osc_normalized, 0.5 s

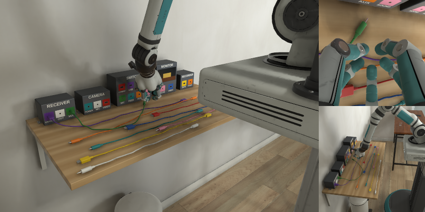R 626 -12 988, 43 -42 -80, -74 -67 -4, 26, tips 0 -21 147, 20 -6 147, 12 17 147, -13 17 147, -20 -6 146. Base. Camera -161 588 1336, 71 -59 -38, -63 -77 1

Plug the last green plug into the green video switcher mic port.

[0.056, 0.098, -0.079, -0.016, -0.342, -0.056, 0.67, 0.000, 0.000, 0.000, 0.000, 0.000, 0.000, 0.000, 0.000, 0.000, 0.000, 0.000, 0.000, 0.000, 0.000, 0.000, 0.000, 0.000, 0.000]
